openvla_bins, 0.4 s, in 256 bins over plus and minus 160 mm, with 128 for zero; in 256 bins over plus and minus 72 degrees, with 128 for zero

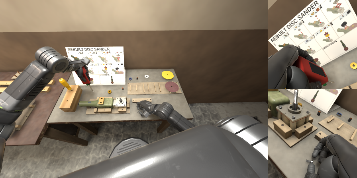R 37 162 673, -36 64 68, -41 -76 50, 6, tips 18 32 106, 18 63 108, 6 43 74, -10 40 66, -22 39 60. L -287 -74 558, 0 59 81, 11 80 -59, 36, tips 14 -21 124, 21 -71 126, 4 -71 125, -12 -70 121, -28 -67 109. Base. Head -17 53. Camera 640, 0 -59 -81

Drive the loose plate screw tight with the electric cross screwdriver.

128 129 130 128 128 128 19 129 127 129 128 128 128 128 128 128 128 128 128 128 128 128 128 128 128 128 128 128 56 129 128 127 128 128 128 128 128 128 128 128 128 128 128 128 128 128 128 128 128
